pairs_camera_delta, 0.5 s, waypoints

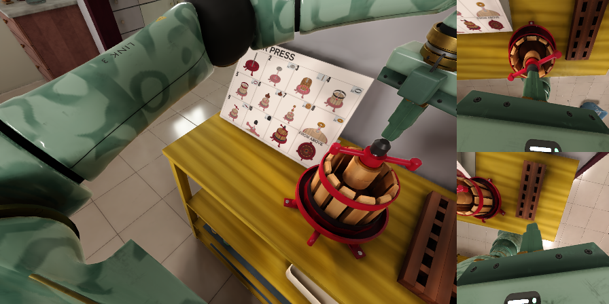R 473 100 175, 7 45 89, 95 23 -20, 0. L 269 -34 351, 0 67 75, 53 63 -56, 0. Base. Camera 1330, 0 -66 -75

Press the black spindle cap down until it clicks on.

R: position x=+0 y=+0 z=+0 | L: position x=+0 y=+6 z=+7 rotation rx=+0.0 ry=+0.0 rz=-0.1 grip=+1 | base forward=+0 left=+0 turn_left=+0.0
